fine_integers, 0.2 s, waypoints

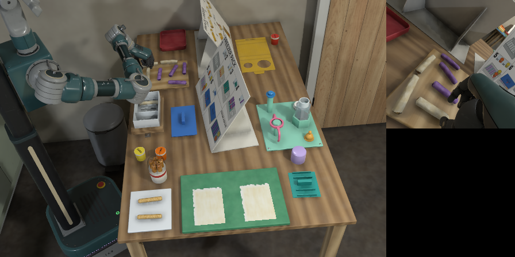R 523 104 871, 0 1 -100, 87 -49 -1, 17, tips 15 25 124, 15 69 126, 6 44 74, -10 40 66, -22 39 59. Base. Camera -44 -1378 1995, 33 63 -71, 84 -53 -8
52347,10393,87061,-27082,-15762,-7,1667,1467,2476,12426,1536,6888,12557,629,4396,7388,-1011,4031,6590,-2160,3902,5919,0,0,0

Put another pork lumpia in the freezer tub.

52978,11624,86311,-27072,-15692,-43,1667,1480,2471,12424,1523,6908,12556,625,4393,7393,-1017,4038,6524,-2133,3903,5919,40,39,-4
